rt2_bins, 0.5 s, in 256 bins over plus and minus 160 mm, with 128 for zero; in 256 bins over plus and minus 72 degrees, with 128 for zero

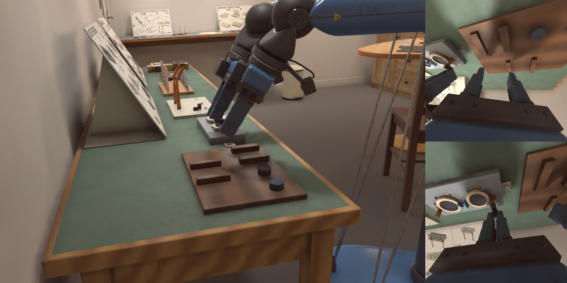R 540 -63 69, 50 -1 -87, 1 100 0, 9. L 540 71 83, 45 -21 -87, 43 90 0, 52. Base. Camera 723 731 302, -20 -92 -35, -97 23 -4

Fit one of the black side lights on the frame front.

0 128 128 125 128 128 128 254 128 128 128 128 128 128 115 128 128 128
